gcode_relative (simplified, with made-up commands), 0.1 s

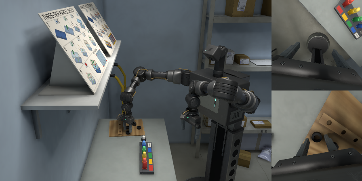R 484 -460 40, 0 0 -100, 31 -95 0, 51. L 368 117 286, 0 0 -100, 0 -100 0, 110. Base. Camera 1267 1041 1060, -46 -81 -37, -87 50 -1

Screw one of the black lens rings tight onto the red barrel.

T1 G91 G1 X0.1 Y0.0 Z-5.9
